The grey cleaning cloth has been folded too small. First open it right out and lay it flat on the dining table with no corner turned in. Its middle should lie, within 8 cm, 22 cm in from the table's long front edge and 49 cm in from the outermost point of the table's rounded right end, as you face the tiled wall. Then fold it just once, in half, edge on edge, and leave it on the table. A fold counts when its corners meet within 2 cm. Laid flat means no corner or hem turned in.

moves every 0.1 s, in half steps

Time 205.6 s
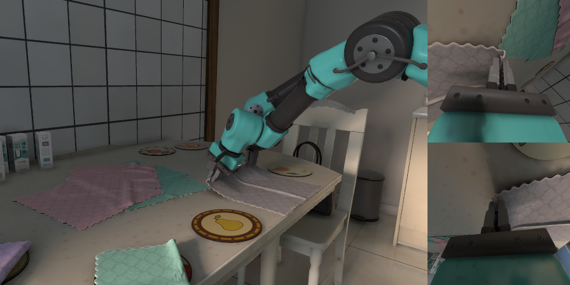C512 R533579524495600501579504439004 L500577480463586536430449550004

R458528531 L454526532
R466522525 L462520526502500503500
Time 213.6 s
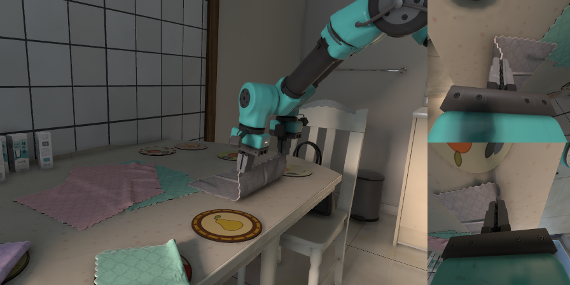C512 R558563509500600500578500438003 L520563462486598512423481561003

R426482558 L426482558522500526500
R425508561 L421508559524500527500
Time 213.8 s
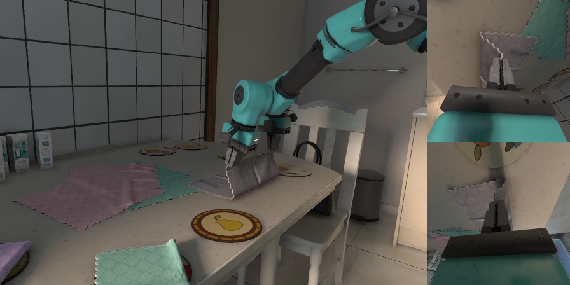C512 R550562516500600499578500438003 L512561468477595520425469559003

R426530558 L426530558522500526500
R432546553 L432546553519500521500
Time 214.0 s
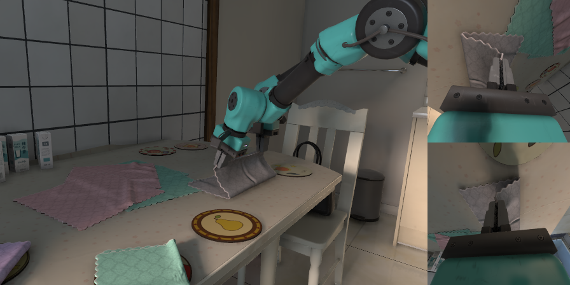C512 R542566522500600499578499438003 L504565474469591528428458556003

R442552547 L438552547517500518500
R451552538 L449554539512500514500
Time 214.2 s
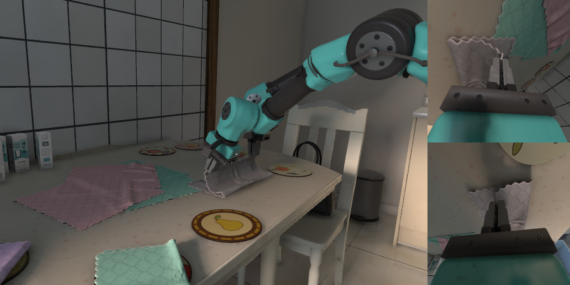C512 R536572527500600499578499438003 L497571479464587532431452553003

R458548531 L459552533508500509500
R473538524 L471540522505500507500
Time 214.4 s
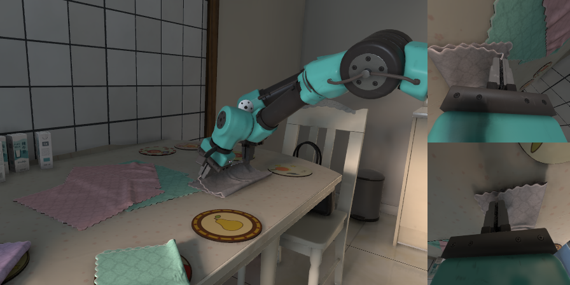C512 R531577530500600499578500438003 L494576482462586534432449552003

R483526514 L482528512
R491510508 L490512507
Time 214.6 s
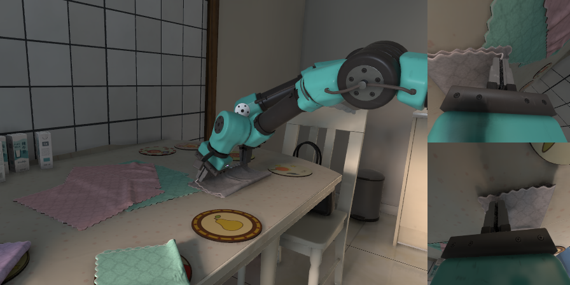C512 R530579531500600500578500438003 L492578483461585535433448552003

L497504502503500501500
hold
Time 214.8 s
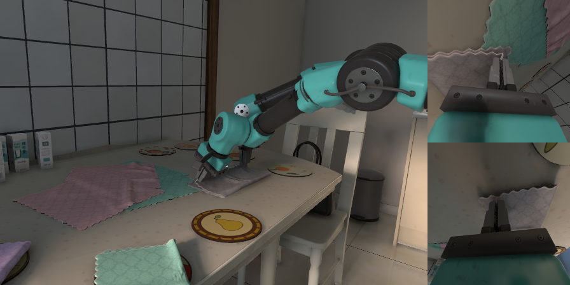C512 R530579531500600500578500438003 L492578483461585535433447552003

hold
R497504499 L497504502
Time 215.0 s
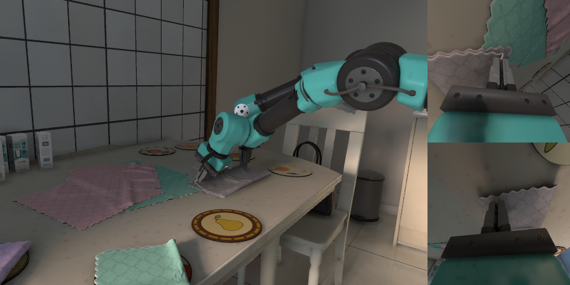C512 R530579531500600500578500438003 L492578483461585536433447552003

R493508500501500502500 L492506503499500503500
R488514501502500503500 L488512503501502504500
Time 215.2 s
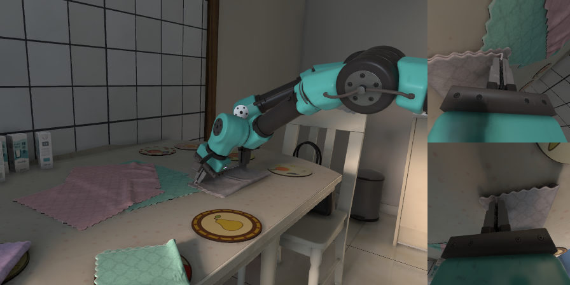C512 R529580531499600500578501438003 L491579484460585535433447552003

R487518502502500503500 L486512505503502505500
R488518503502500503500 L489512505
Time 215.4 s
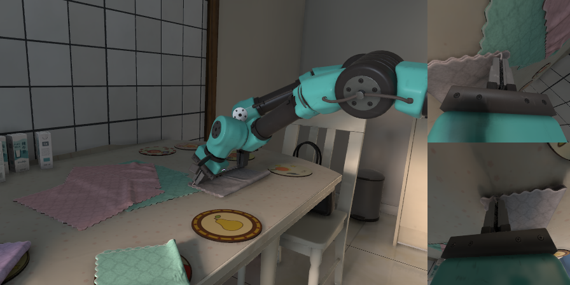C512 R528582531498600501578502438003 L490580484459584536434445552003

R492510503 L492508503502500503500
R496504501
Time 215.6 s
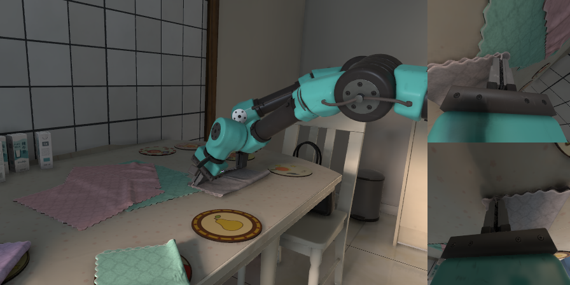C512 R527583532497600502578503438003 L489581485458583537435444552003

hold
hold
hold
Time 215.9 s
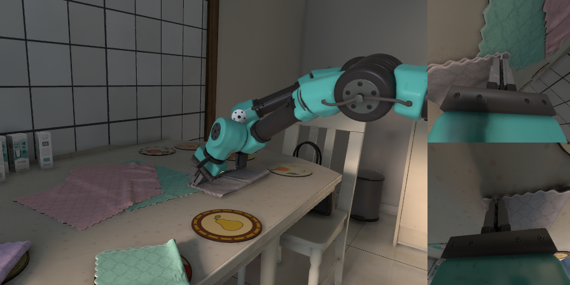C512 R527583532497600502578503438003 L489581484458583537435444551003

R500500500500500500519 L495498503500500500519
L495494506
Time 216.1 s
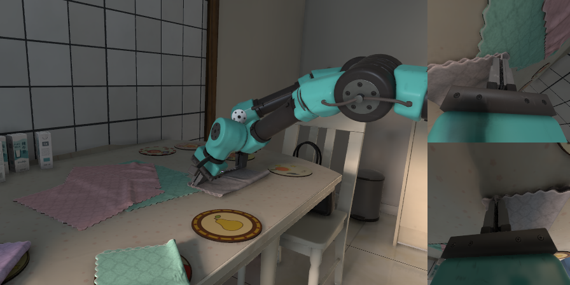C512 R527583532497600502578503438008 L488581485458583537435444551007

L495494506
R500498500 L493494505
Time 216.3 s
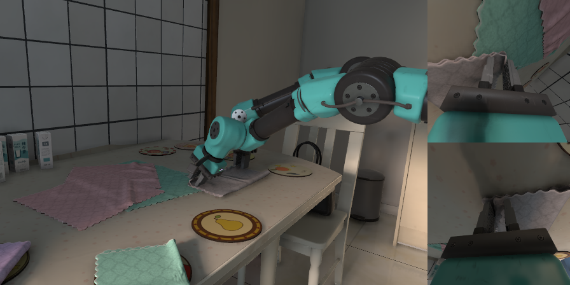C512 R527583532497600502578503438022 L488580485458583537435444551022

R500492500 L495490503
R498482501 L497482502
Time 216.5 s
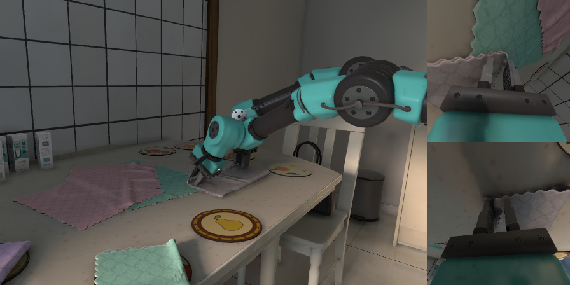C512 R527582532497600502578503438022 L487579486458583537435444552022

R498468501 L497466502
R503456501500500500504 L498456497499500498504
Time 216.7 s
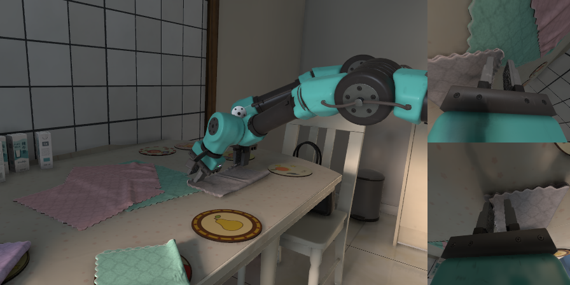C512 R526579532497600502578503438022 L487576486458583537435444551022

R516448499 L500450478494500495500
R532448497500500500508 L501450458490500490505
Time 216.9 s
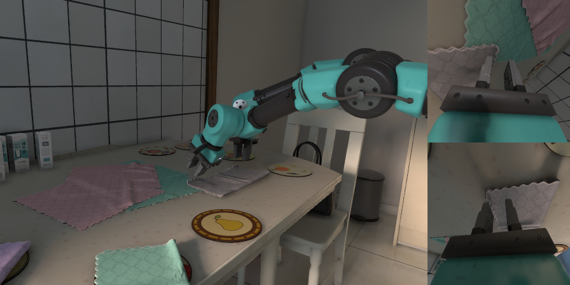C512 R528574532497600502578503438026 L487571484460584536434446552026

R550448495 L502448436487500485500
R562450492499500498505 L505448419485500481504
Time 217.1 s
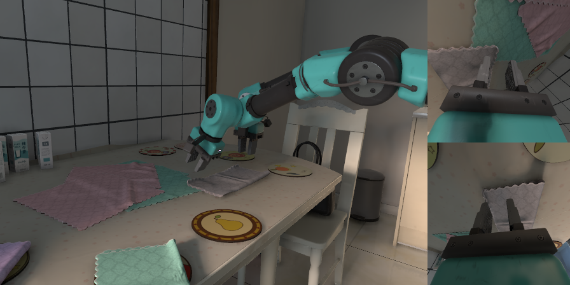C512 R533568531497600502578504438031 L487565478464588532431452555031

R568448490 L507448411482500481500
R569448491499500498504 L506448409481498479505
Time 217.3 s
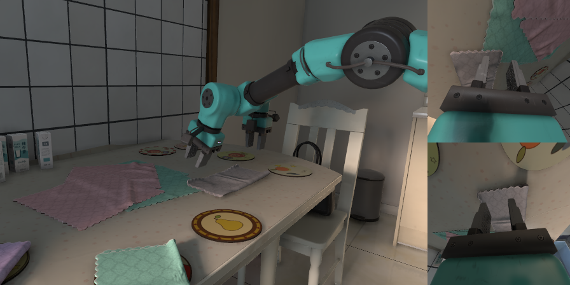C512 R540563530497600502578503438036 L488560468470592526428460558035

R569448491 L504450407481498479500
R569448491498500497505 L504448407481500479504
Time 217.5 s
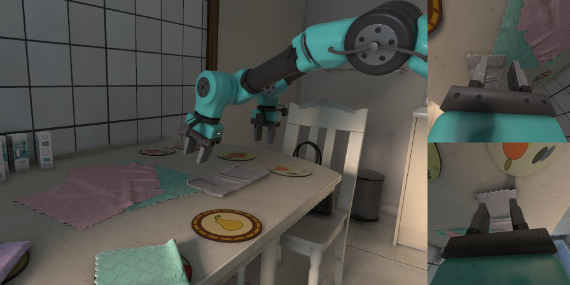C512 R548557529498600501578503438040 L488554458477595520425470559040

R568448490 L506448409483500478500
R568450490499500498504 L507450411483500478504
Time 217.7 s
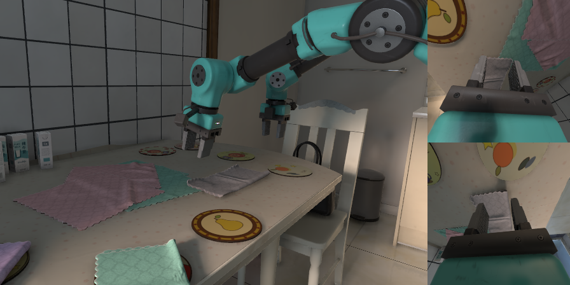C512 R555552528499600501578502438045 L489548449485598514424480561044

R566450491499500498500 L505450412481500479500
R560456493 L506454421482500481500
